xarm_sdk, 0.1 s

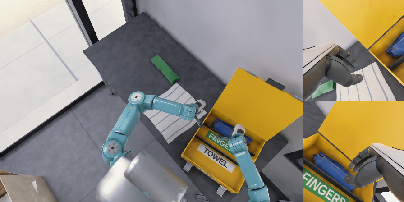R 597 -132 178, 3 1 -100, 99 12 3, 21, tips 15 29 124, 21 65 125, 4 64 125. L 574 98 178, 3 0 -100, -100 -7 -3, 21, tips 15 -29 124, 21 -65 126, 4 -64 125. Base. Camera 117 -30 1339, 25 29 -92, 68 -73 -4
right.set_servo_cartesian([596.9, -131.6, 177.5, 178.3, -0.4, 96.8])
right.set_gripper_position(182)
right.move_thumb(15.0, 28.7, 124.4)
right.move_index(20.9, 64.6, 125.4)
right.move_middle(3.9, 64.1, 125.3)
left.set_servo_cartesian([574.2, 98.2, 177.7, -178.1, 0.0, -86.2])
left.set_gripper_position(182)
left.move_thumb(15.3, -28.9, 124.2)
left.move_index(21.1, -64.6, 125.6)
left.move_middle(4.2, -64.3, 125.2)
base.move(0.0, 0.0, 0.0)

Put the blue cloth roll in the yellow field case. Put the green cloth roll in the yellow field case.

right.set_servo_cartesian([597.3, -131.6, 177.4, 178.3, -0.3, 96.8])
right.move_thumb(15.3, 28.7, 124.1)
right.move_index(20.8, 65.0, 125.2)
right.move_middle(3.9, 64.3, 125.4)
left.set_servo_cartesian([574.5, 98.1, 177.4, -178.1, -0.1, -86.2])
left.set_gripper_position(184)
left.move_thumb(15.3, -29.0, 124.2)
left.move_middle(4.2, -64.2, 125.4)
base.move(1.0, 58.7, -0.5)
